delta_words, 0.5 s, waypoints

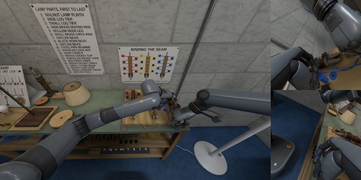R 235 487 248, 2 98 -21, -99 5 12, 0, tips 15 42 108, 24 49 109, 6 45 63, -14 43 57. L 187 437 396, 10 97 23, -91 19 -37, 0, tips 17 -39 107, 24 -49 109, 6 -45 63, -14 -43 57. Base. Head 0 40. Camera 1276, 0 64 77, 100 0 0

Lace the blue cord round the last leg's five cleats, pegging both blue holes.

R near 4t503507497i499493495m500500500r500500500 L right 13 down 16 away 1 tipaway 3 cw 3 tipright 2t502495497i500505496m500500500r500500500 B500500500
